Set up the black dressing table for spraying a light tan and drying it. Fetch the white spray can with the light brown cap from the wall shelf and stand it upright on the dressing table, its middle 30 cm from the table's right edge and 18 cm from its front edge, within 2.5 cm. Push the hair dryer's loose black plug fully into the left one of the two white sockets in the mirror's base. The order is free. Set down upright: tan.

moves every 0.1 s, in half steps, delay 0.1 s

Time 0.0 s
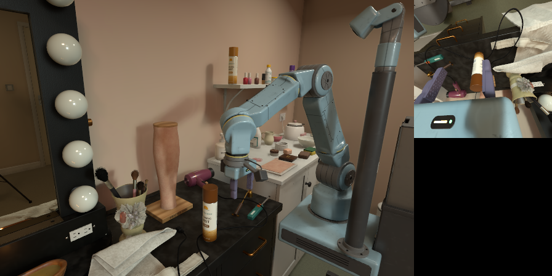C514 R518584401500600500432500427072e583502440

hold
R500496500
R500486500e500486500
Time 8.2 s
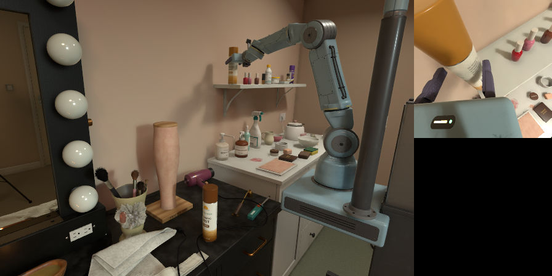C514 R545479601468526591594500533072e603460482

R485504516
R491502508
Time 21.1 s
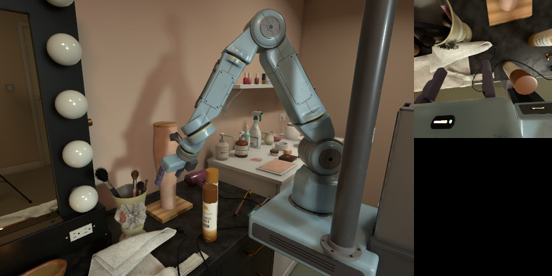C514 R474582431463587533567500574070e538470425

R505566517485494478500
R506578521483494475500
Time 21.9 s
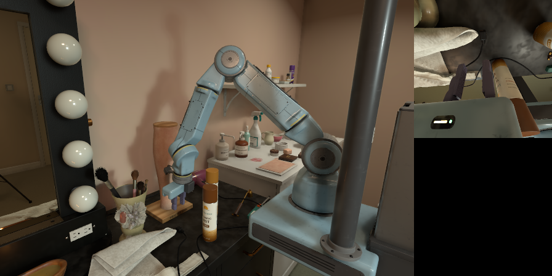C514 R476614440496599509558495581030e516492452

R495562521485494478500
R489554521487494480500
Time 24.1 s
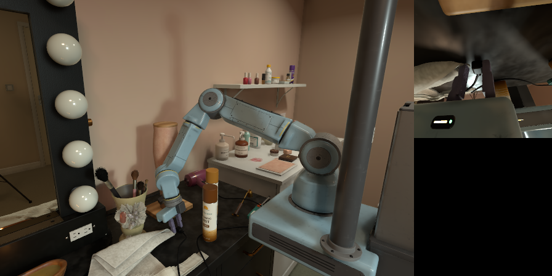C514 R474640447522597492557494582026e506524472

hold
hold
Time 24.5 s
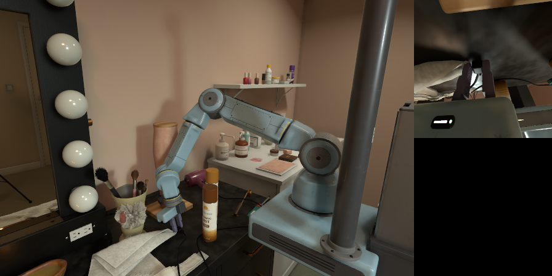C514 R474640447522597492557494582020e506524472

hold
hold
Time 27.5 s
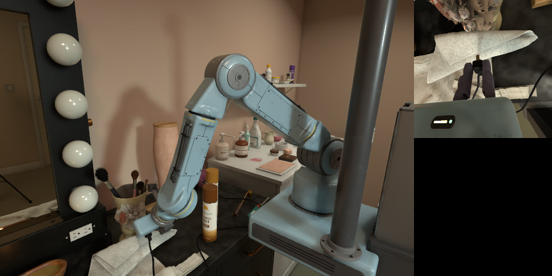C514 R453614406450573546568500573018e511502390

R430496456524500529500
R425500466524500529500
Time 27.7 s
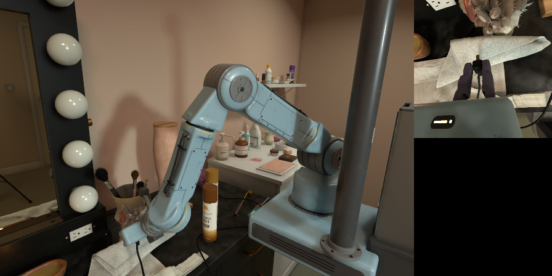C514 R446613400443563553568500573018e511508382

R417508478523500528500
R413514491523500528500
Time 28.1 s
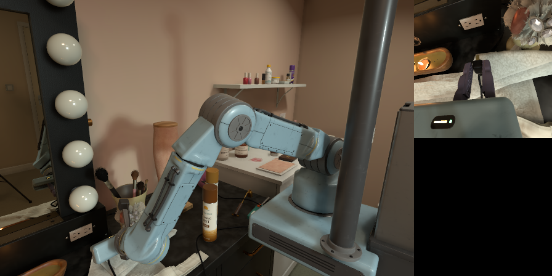C514 R428614395432539562568501573018e508526371

R421524527513500518500
R438520530508500509500
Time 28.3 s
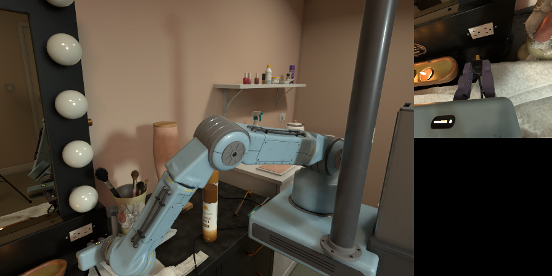C514 R418617396429528565568502573018e505538370

R453516532504500504500
R468514527
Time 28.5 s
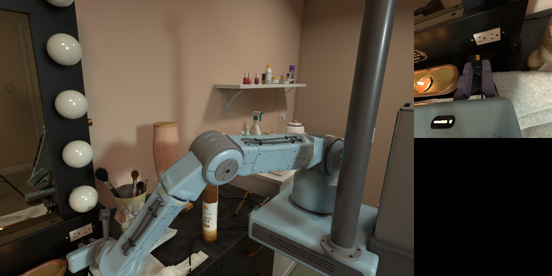C514 R412619399428523566568502573018e503546372

R485504514
R496502504
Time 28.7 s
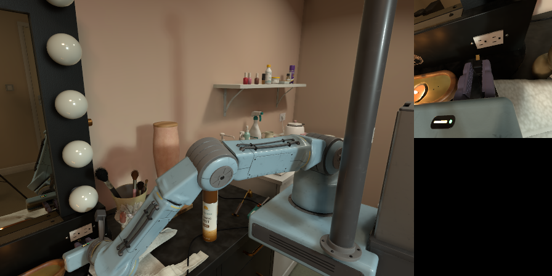C514 R408620402428522566568502573018e501549375

hold
hold
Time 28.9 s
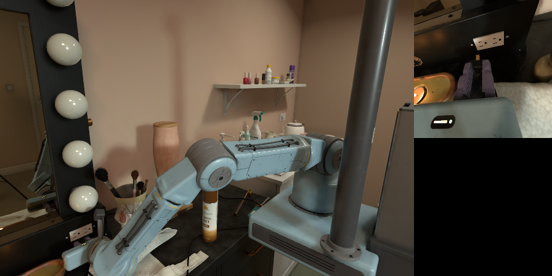C514 R407620402428522566568502573018e500550375

hold
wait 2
R490502512501502501500
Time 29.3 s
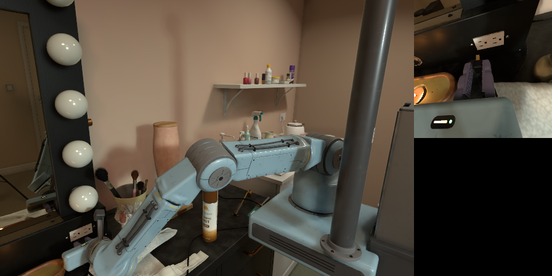C514 R407621402428522566568502573018e500550375

R479504525503502503500
R475506532
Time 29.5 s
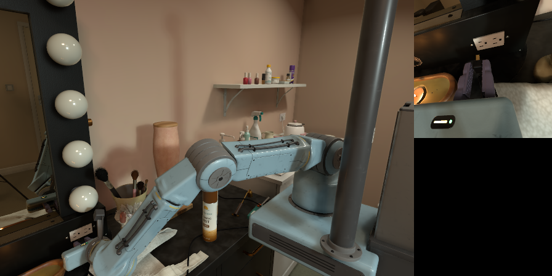C514 R407621403428522566568502573018e500551376

R476504527501500501500
R479504522501500501500
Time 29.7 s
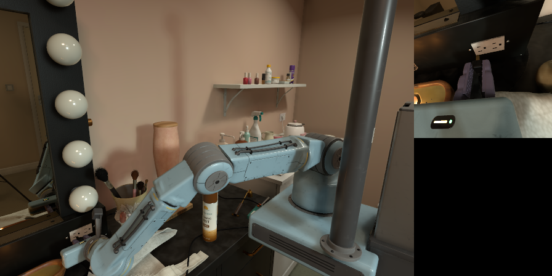C514 R404621407429521567569502573018e499553378

R482502516
R487500512
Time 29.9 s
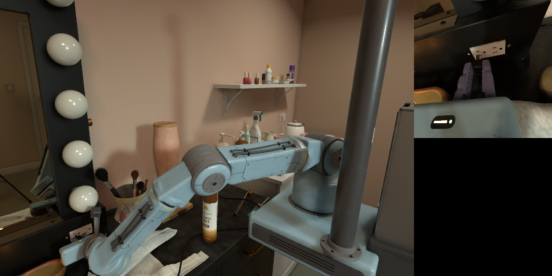C514 R401622409428520567569502573018e497555380

R488500511
R488500511
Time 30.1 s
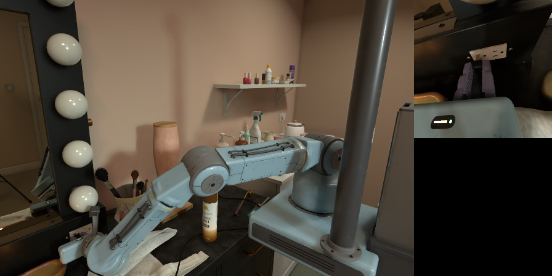C514 R400622410428520567568502573018e497556382

R488500511
R490498510
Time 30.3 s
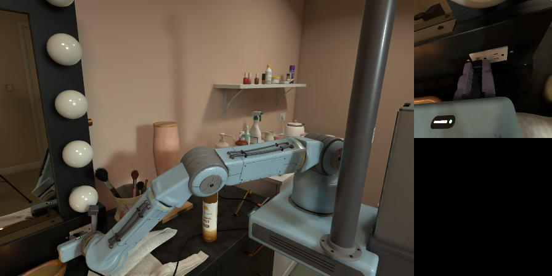C514 R399622412428520567569502573018e496557383

R488498511
R487500512
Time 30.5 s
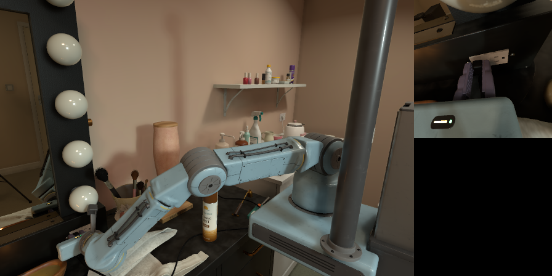C514 R398622413428520567569502573018e496558384

R484500515
R484500515
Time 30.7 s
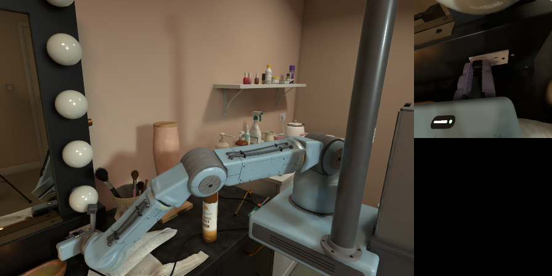C514 R398622413429520567569502572018e496558384

hold
R488500511
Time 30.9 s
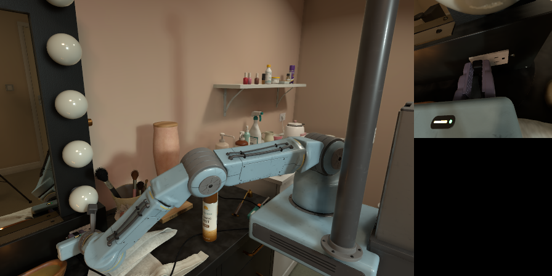C514 R397622413429520567569502572018e496558384

R493500507
R496500504
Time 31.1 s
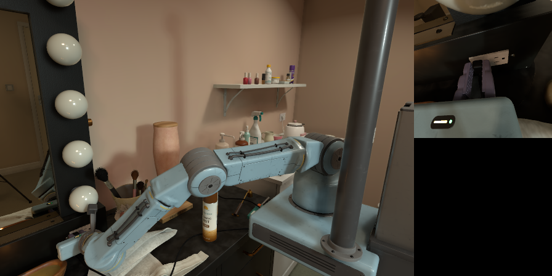C514 R397622413429520567569502572018e496558384

R499500501
R500500500
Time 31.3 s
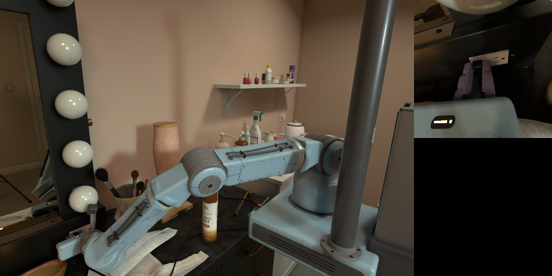C514 R397622413429520567569502572018e496558384

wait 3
R501500499
hold
hold
R501500499500500500522
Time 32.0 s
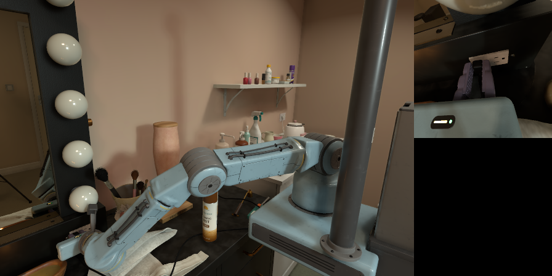C514 R397622413429520567569502573018e496558384

hold
hold
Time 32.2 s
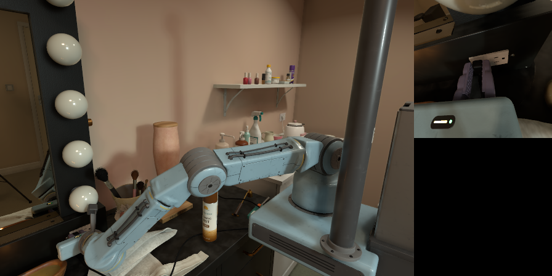C514 R398622413429520567569503572022e496558384

hold
hold
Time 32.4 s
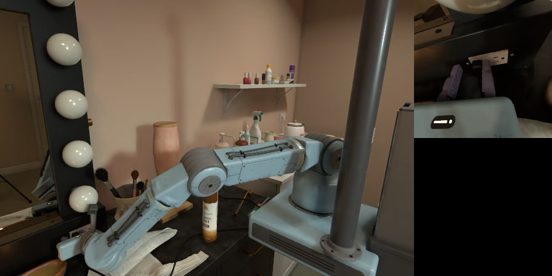C514 R398622413429520567569503572040e496558384

hold
R501500499
R503500500
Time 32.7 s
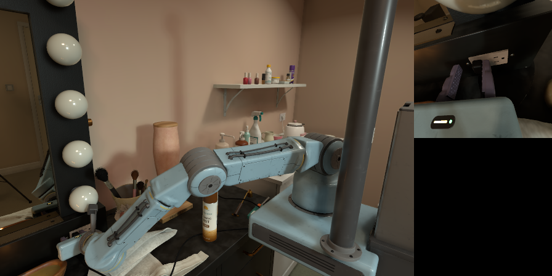C514 R398622413429520567569502572040e496558384

R509496495
R520490484
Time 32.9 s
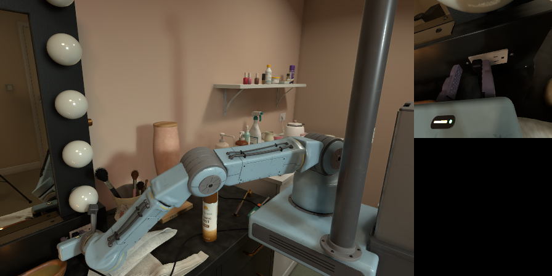C514 R398622413429520567569502573040e496557384

R531482474
R537476469
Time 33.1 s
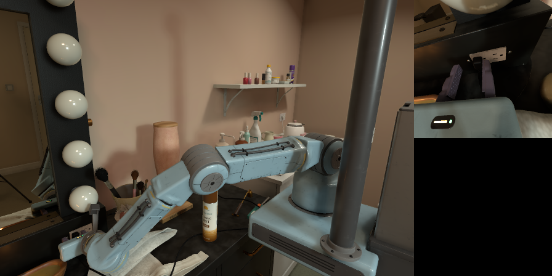C514 R401620410428520567569503573040e497555382

R540468463
R546462458e525444466
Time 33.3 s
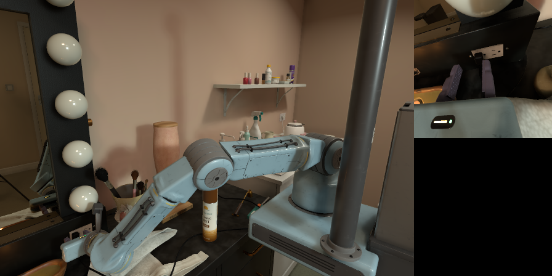C514 R405617407428520567569503573040e499551378

R541466465e522450474
R531474474
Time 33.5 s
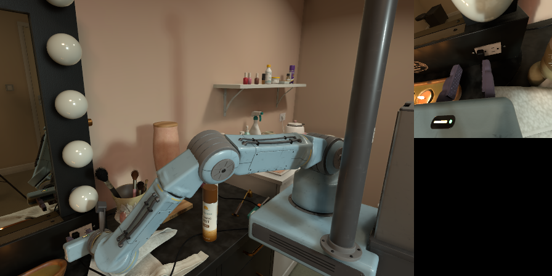C514 R410613402428520567568503573040e502545374

R516486485
R505494493
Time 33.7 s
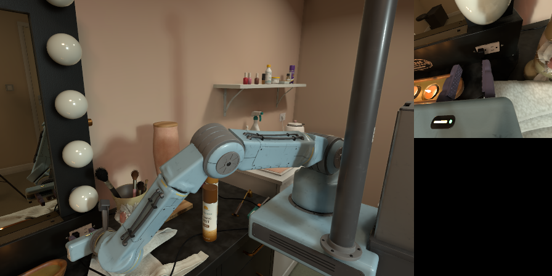C514 R413611400428520567569503573040e504540372

hold
hold
hold
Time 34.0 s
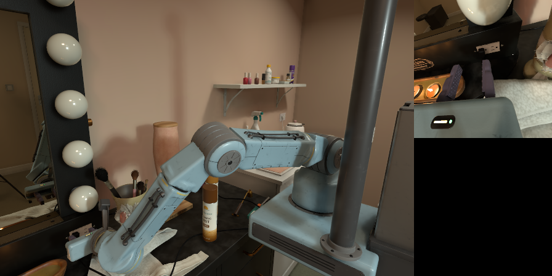C514 R413610399429520567569502573040e504539371

hold
R501502501
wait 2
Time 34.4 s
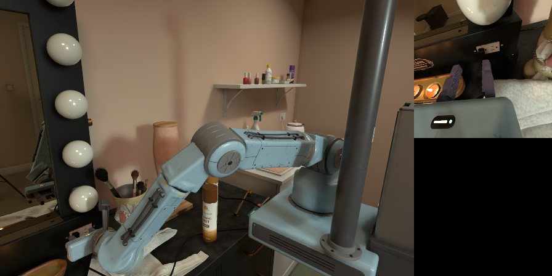C514 R413611399429520567569503573040e504540371

hold
hold
